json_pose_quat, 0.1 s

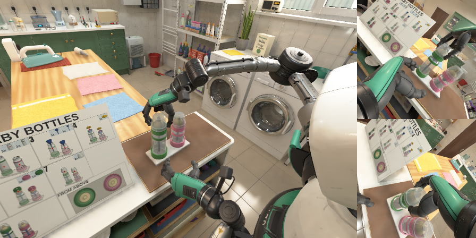R 520 -98 1045, 2 1 -100, 88 47 2, 51, tips 15 13 124, 24 80 125, 6 78 125, -10 43 56, -22 42 51. L 388 -65 959, 62 -71 -34, -75 -66 0, 70, tips 15 -5 125, 24 -90 126, 6 -90 126, -10 -41 66, -22 -39 60. Base. Camera 198 234 1420, 46 -64 -61, -78 -62 6
{"right": {"position": [0.520, -0.098, 1.045], "rotation": [0.004, 0.512, 0.859, 0.009], "gripper": 0.051, "thumb": [0.015, 0.013, 0.124], "index": [0.024, 0.080, 0.125], "middle": [0.006, 0.078, 0.125], "ring": [-0.010, 0.043, 0.056], "little": [-0.022, 0.042, 0.051]}, "left": {"position": [0.388, -0.065, 0.959], "rotation": [0.236, 0.744, -0.338, 0.525], "gripper": 0.070, "thumb": [0.015, -0.005, 0.125], "index": [0.024, -0.090, 0.126], "middle": [0.006, -0.090, 0.126], "ring": [-0.010, -0.041, 0.066], "little": [-0.022, -0.039, 0.060]}, "base": [0.000, 0.000, 0.000]}

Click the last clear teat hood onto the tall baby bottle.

{"right": {"position": [0.521, -0.099, 1.049], "rotation": [0.003, 0.513, 0.859, 0.008], "gripper": 0.036, "thumb": [0.017, 0.038, 0.119], "index": [0.023, 0.067, 0.124], "middle": [0.006, 0.067, 0.122], "ring": [-0.011, 0.043, 0.056], "little": [-0.021, 0.042, 0.051]}, "left": {"position": [0.389, -0.065, 0.960], "thumb": [0.015, -0.004, 0.125], "middle": [0.006, -0.089, 0.126], "little": [-0.021, -0.039, 0.060]}}
